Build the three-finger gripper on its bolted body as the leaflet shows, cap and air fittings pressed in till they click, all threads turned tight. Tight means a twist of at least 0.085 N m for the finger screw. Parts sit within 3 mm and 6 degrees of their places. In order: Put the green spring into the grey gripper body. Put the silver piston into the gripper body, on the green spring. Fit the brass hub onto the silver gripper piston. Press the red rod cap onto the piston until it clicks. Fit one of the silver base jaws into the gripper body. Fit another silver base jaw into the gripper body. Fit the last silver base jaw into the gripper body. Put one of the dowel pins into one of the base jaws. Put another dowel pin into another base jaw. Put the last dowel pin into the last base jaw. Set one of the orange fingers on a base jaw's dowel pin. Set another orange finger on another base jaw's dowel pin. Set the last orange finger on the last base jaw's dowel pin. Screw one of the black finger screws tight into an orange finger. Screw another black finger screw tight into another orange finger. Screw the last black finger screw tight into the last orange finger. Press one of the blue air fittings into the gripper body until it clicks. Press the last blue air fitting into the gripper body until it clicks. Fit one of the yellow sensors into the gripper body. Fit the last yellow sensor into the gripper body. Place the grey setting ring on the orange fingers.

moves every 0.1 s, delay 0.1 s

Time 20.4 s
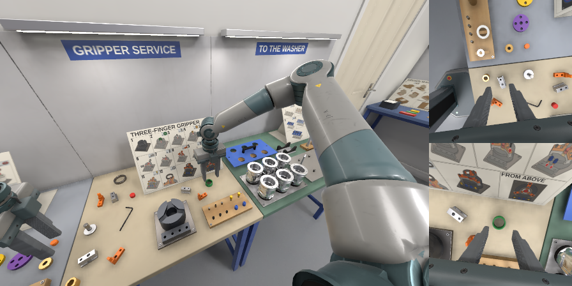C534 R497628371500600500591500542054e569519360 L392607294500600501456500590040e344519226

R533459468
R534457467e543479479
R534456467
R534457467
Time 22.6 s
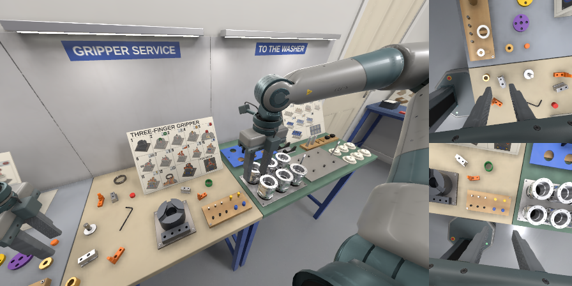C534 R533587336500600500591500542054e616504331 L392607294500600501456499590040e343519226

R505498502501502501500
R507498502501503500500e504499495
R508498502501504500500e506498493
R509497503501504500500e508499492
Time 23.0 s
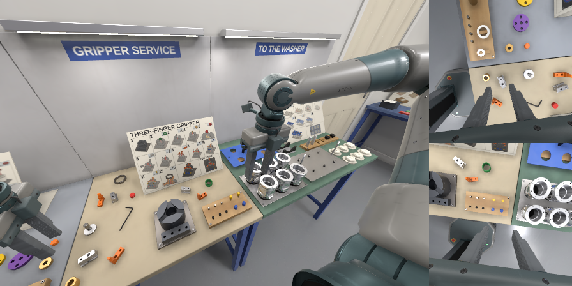C534 R535586337499600501592501539054e618505329 L392607294500600501456499590040e343519226

R511496504501505501500e510501491
R512496505501505501500e512502490
R514497505501506501500e513503489
R515497505501506501500e514504488
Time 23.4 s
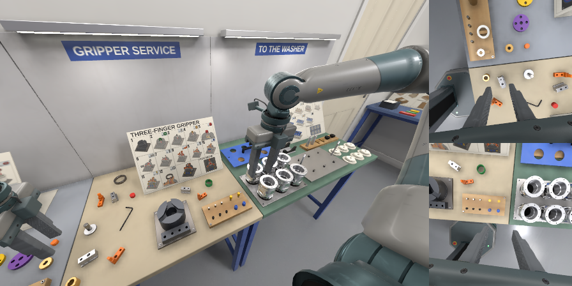C534 R538585339498600502594501534054e622506326 L392607294500600501456499590040e343519226

R515497504501507502500e515505486
R516497504501507502500e516506485
R516498504500507502500e517508486
R517498504500508502500e517509486
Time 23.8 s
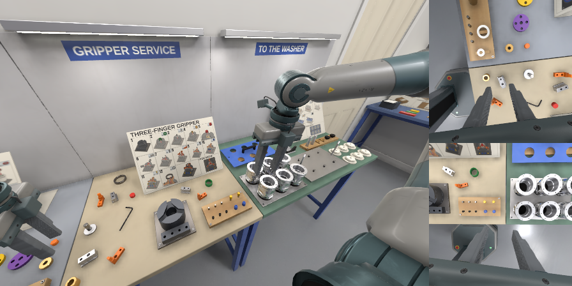C534 R543585341496600503596503527054e628508321 L392607294500600501456499590040e343519226

R517498504500508503500e517510485
R517499504500508504500e518512483
R516500503500508504500e518515484
R516502502499508504500e518517485
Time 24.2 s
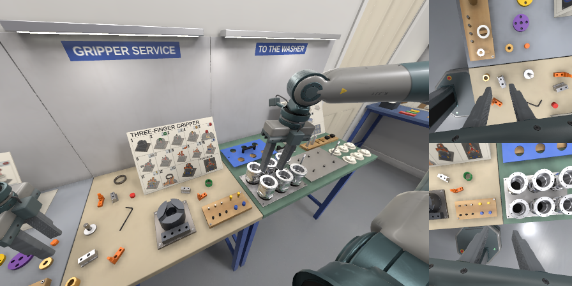C534 R549585343492600503598507518054e634512316 L392607294500600501456499590040e343519227

R515503502499508504500e516518487
R514504502499507505500e516521487
R512505501499507505500e515522488
R510506500498506506500e514524489
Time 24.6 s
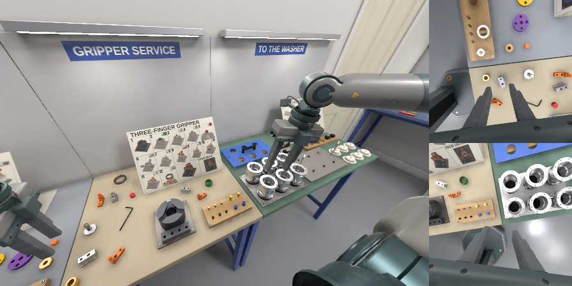C534 R554586344486599502599513508054e641519310 L392607294500600501456499590040e343519227

R508506500498506506500e511525492
R505507500497505506500e511526494
R503508500497505506500e509527496 L500499499
R500510499497504506500e507527498
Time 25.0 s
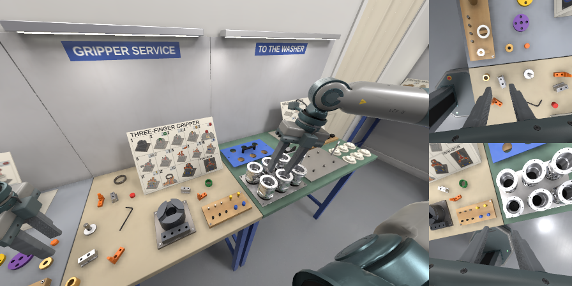C534 R556588344479598501598521501054e646529307 L392607294500600501456499590040e343519227

R498510499497503506500e506530500
R495510499497502506500e504531503
R492510499496501507500e501531506
R489510499496500507500e499532509
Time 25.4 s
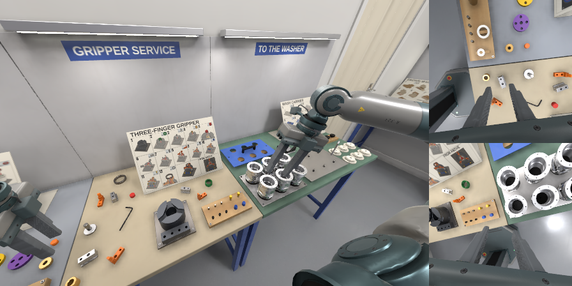C534 R555592344472596498596528497054e648539307 L392607294500600501456499590040e343519227

R486510499497499506500
R484509499497498505500e493536515
R481508499497497505500e491533519 Le501499502
R479507499497497505500e488530521
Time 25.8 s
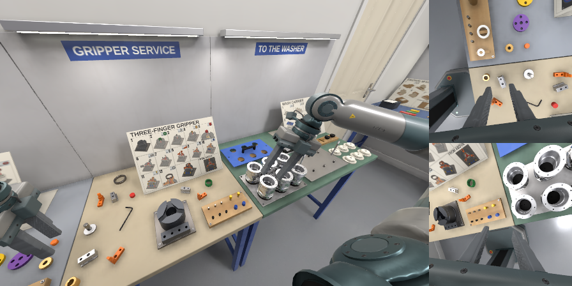C534 R550595344465593493594535497054e647550310 L392607294500600501456499590040e343519227

R477506499497496504500e485527525
R474505499498494504500e482525527
R474504499498494503500e480520528
R474503499499493502500e481517527
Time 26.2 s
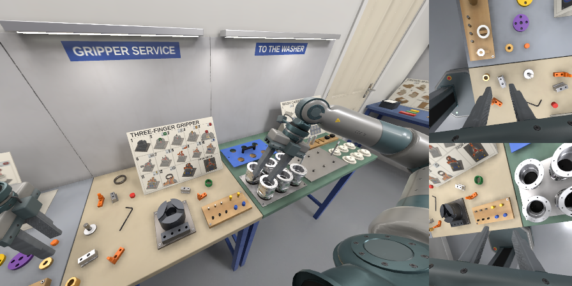C534 R542598345461591488592539500054e643559317 L392607294500600501456499590040e343518227

R474502498499493501500e479511528
R474500498500493500500e477508529
R474499498500493500500e475505529
R474498498501492499500e475502529
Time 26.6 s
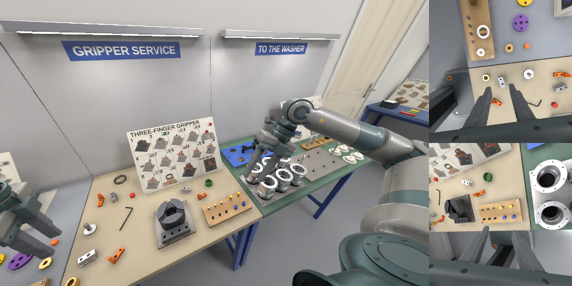C534 R534599344461591484591540507054e637563326 L392607294500600501456499590040e343518226

R476498498501492498500e475497528
R477497498502492497500e474494528
R479496499502493497500e473490526
R480495499503493496500e474488525
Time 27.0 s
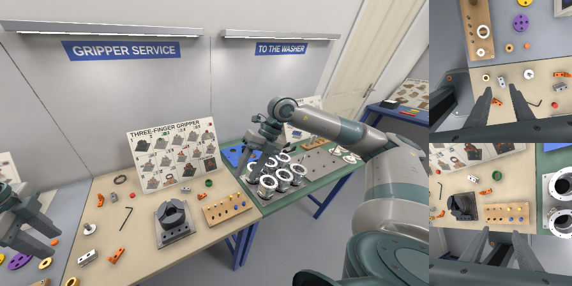C534 R525598344465592482591538516054e628562335 L392607294500600501456499590040e343518226

R482495499503493496500e474486523
R483495499503493495500e474483522 Le500501501
R485494500504493495500e476481520
R487493501504494494500e476479518 Le500500501
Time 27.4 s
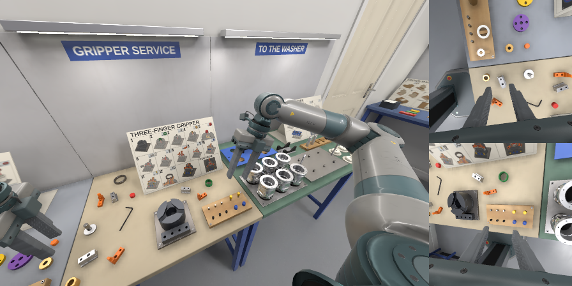C534 R519597344472594482591532525054e620558343 L392607294500600501456499590040e343518226

R489494501505495494500e477479516
R490494501505495494500e477479515
R492493501505496494500e480477512
R493493502505496494500e480477511
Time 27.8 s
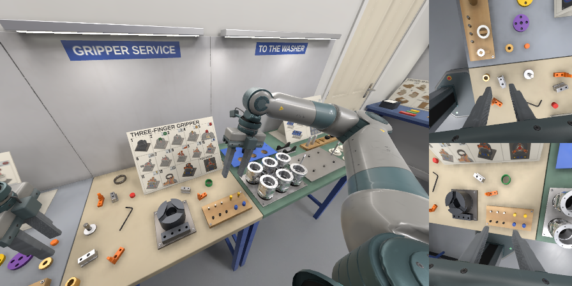C534 R515595345480597486591524533054e612551349 L392607294500600501456499590040e344518226

R495493503505497494500e480476509
R496493503505497494500e481477508
R497493503504497494500e485476506
R498494503504497494500e485477505
